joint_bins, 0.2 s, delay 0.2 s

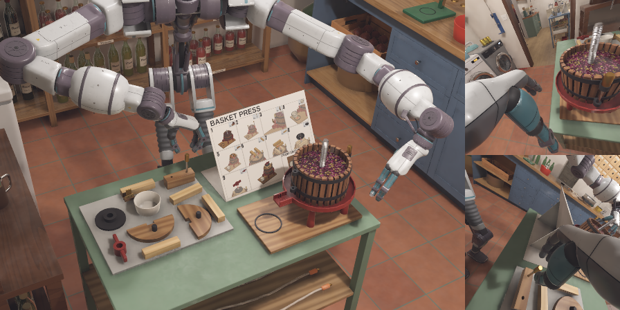R joints 108 56 -106 128 98 -44 -35, 465 -78 164, -1 0 -100, -13 99 1, 37, tips 21 29 153, 29 87 154, 5 87 154. L joints 88 51 -58 46 108 -82 -55, 802 530 183, -22 -16 -96, -66 75 3, 119, tips 21 14 152, 30 -130 154, 6 -130 154. Torso joints 495. Base. Camera 2112 -333 1449, -76 20 -62, 23 97 3

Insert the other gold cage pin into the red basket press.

123 126 127 125 124 131 127 66 128 132 128 128 126 128 128 124 128 128 128 128 127 128 128 128 255 128 128 128 128 128 128 128 128 128 128 128 128 128
